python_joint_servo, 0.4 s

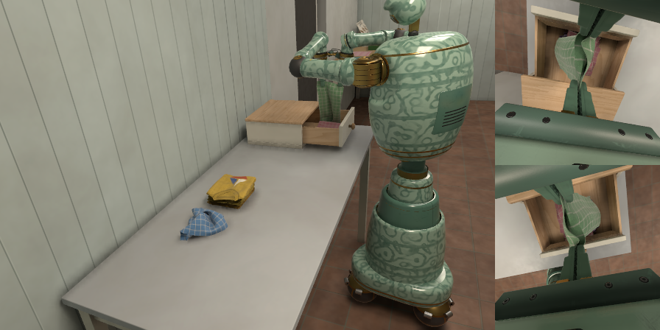R joints 102 11 -86 99 121 -106 85, 440 40 1078, 15 11 -98, 60 -80 0, 2. L joints 95 23 -77 84 137 -127 -38, 510 93 1077, -6 -5 -100, -57 82 -1, 3. Torso joints 344. Base. Camera -997 1270 1558, 82 -38 -43, -46 -88 -9
right.servo_j([1.785, 0.184, -1.495, 1.723, 2.120, -1.853, 1.490])
right.gripper.move(0.002)
left.servo_j([1.662, 0.399, -1.339, 1.474, 2.386, -2.210, -0.665])
left.gripper.move(0.003)
torso.move(0.344)
base.move(0.000, 0.000, 0.000)

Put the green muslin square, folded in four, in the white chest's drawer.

right.servo_j([1.774, 0.081, -1.532, 1.725, 2.072, -1.809, 1.576])
right.gripper.move(0.000)
left.servo_j([1.616, 0.544, -1.339, 1.658, 2.374, -2.181, -0.649])
left.gripper.move(0.000)
